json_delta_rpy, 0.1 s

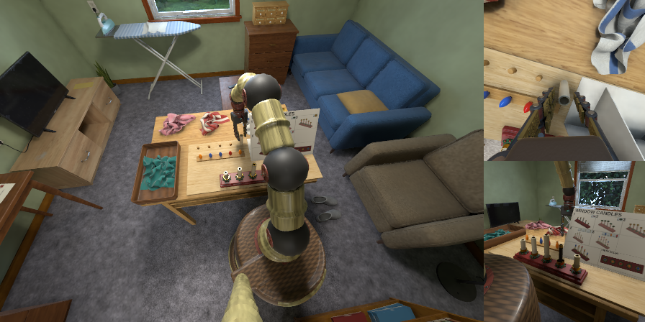R 663 -153 101, -16 0 -99, 0 -100 0, 41. Camera 42 159 925, 46 -23 -86, -45 -89 0

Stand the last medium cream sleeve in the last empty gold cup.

{"arm": {"position": {"x": -0.6, "y": -0.2, "z": -4.0}}}
